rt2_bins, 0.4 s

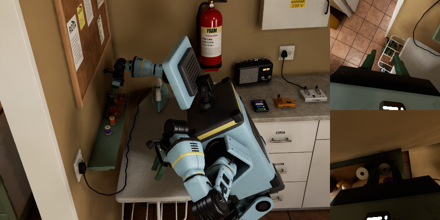R 648 -564 1027, 34 0 -94, 1 -100 1, 29. L 332 337 1163, 41 11 -90, 26 -96 0, 50. Base. Camera 225 1388 2095, 5 -85 -52, -100 -2 -6

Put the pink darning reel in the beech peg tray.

0 128 128 128 128 128 128 152 128 128 128 128 128 128 140 128 128 128
